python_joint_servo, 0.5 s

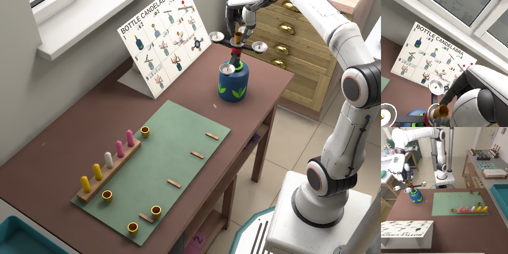R joints 48 -5 93 -2 68 -45, 472 -343 1059, 1 0 -100, 91 -42 1, 10, tips 20 44 177, 24 88 178, 9 63 99, -14 59 88, -30 58 79. Torso joints 321. Camera 187 834 1934, 24 -62 -75, -93 -37 1
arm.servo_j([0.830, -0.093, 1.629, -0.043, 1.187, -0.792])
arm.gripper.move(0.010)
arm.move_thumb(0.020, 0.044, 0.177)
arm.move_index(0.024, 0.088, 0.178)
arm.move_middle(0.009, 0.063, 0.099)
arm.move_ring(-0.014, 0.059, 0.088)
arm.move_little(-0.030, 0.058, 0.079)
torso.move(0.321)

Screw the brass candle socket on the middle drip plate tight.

arm.servo_j([0.829, -0.093, 1.628, -0.046, 1.190, -0.790])
arm.gripper.move(0.017)
arm.move_thumb(0.014, 0.041, 0.177)
arm.move_index(0.030, 0.092, 0.178)
